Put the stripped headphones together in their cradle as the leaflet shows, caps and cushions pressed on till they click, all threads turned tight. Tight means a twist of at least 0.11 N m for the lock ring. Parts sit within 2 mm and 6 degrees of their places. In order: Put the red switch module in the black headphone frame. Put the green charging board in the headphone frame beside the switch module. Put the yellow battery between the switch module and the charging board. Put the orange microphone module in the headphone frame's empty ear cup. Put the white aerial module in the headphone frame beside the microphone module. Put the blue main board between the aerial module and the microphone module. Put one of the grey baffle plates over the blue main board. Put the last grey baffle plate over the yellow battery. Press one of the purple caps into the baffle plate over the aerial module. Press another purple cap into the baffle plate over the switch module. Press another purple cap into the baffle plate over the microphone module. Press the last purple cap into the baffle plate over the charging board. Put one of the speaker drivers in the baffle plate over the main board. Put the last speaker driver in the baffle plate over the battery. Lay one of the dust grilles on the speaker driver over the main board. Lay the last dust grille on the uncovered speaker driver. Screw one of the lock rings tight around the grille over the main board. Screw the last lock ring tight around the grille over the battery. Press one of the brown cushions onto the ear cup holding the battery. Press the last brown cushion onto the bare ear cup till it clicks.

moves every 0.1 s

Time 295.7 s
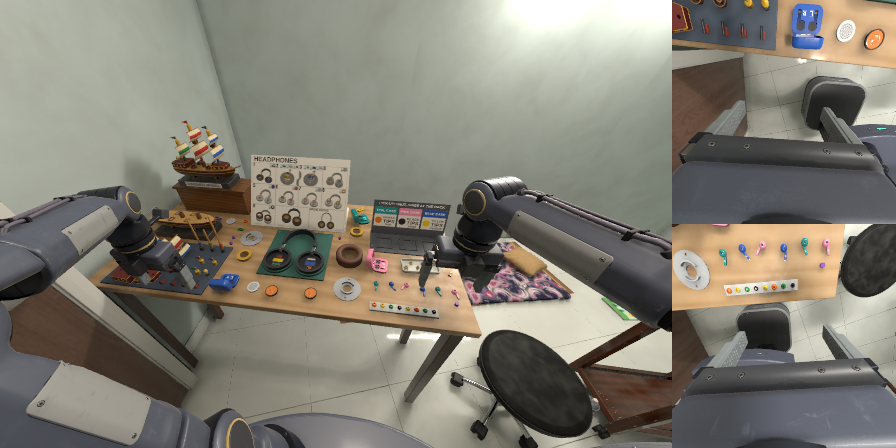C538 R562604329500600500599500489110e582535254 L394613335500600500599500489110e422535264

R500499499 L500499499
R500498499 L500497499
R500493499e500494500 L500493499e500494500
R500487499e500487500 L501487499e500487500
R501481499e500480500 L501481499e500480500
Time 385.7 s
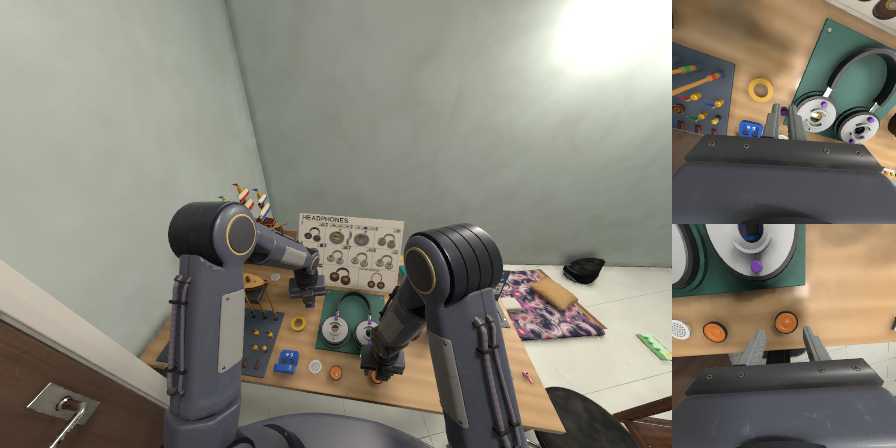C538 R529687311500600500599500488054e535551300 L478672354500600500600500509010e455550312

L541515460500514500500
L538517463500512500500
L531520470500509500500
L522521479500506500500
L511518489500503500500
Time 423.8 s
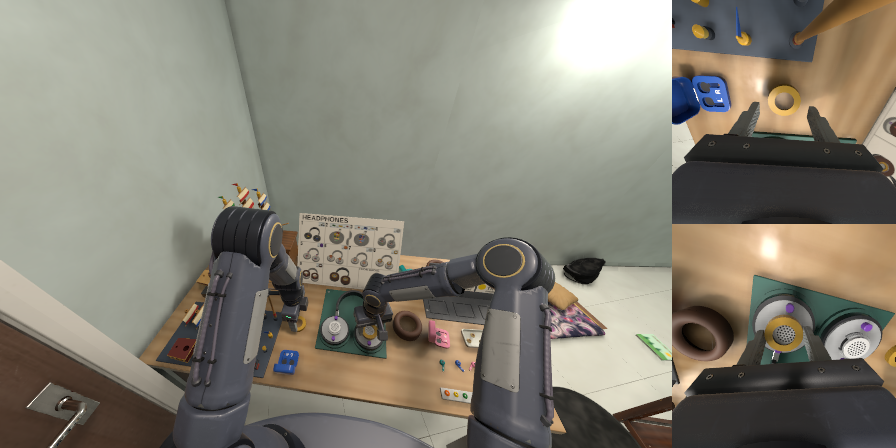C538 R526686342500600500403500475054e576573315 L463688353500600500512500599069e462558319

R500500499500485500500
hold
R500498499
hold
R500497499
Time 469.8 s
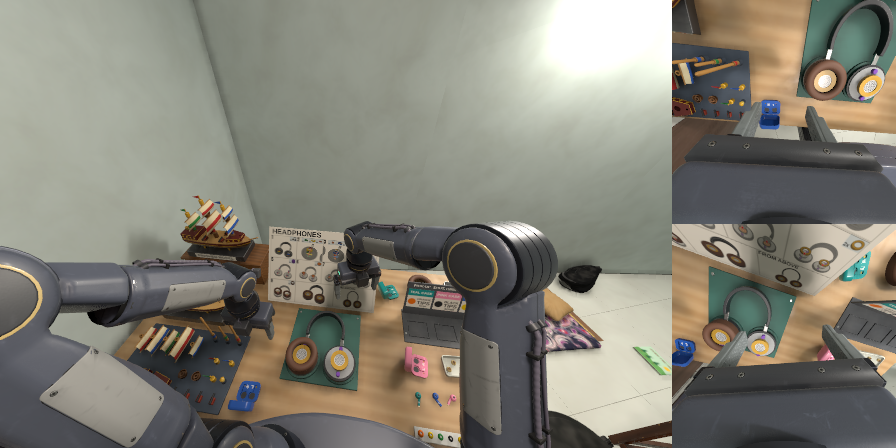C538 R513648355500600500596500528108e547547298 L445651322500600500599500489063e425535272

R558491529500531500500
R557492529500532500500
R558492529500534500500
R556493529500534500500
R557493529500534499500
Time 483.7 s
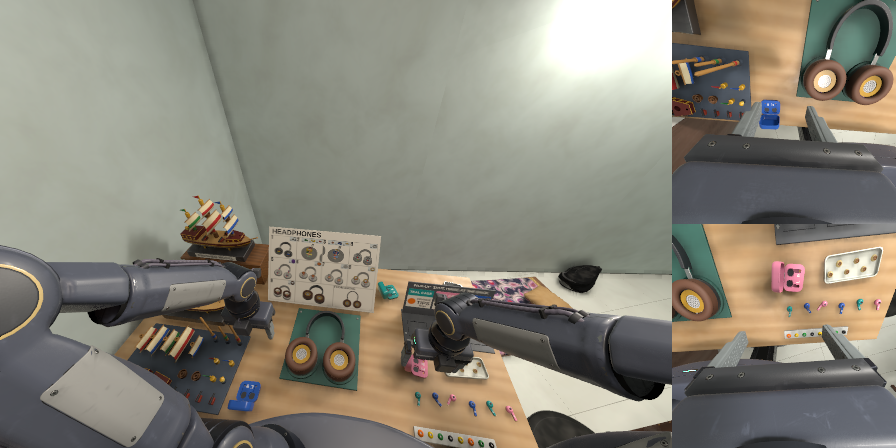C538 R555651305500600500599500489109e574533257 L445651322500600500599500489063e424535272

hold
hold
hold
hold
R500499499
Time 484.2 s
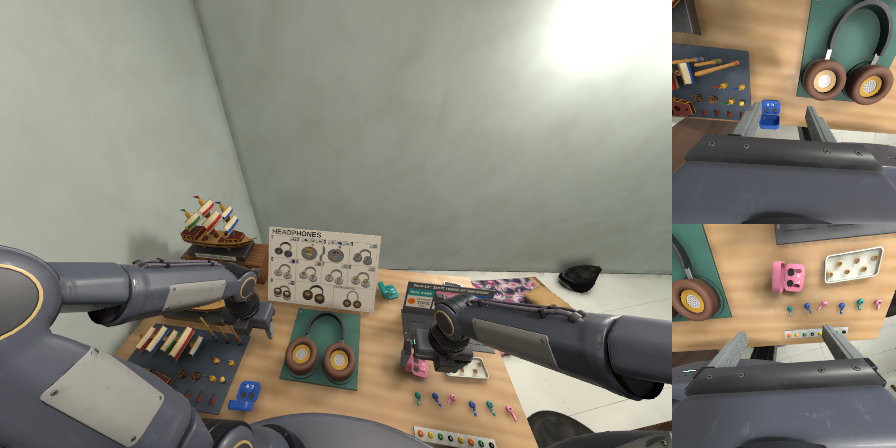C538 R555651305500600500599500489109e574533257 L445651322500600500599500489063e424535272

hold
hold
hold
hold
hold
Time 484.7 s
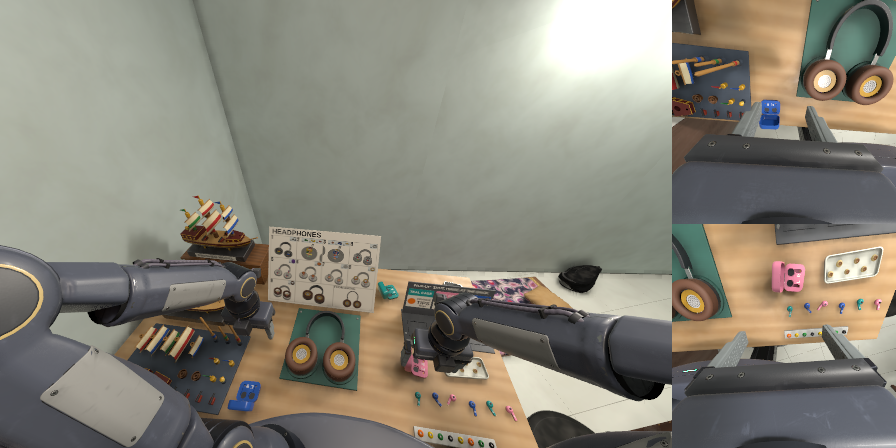C538 R555651305500600500599500489109e574533257 L445651322500600500599500489063e424535272

done
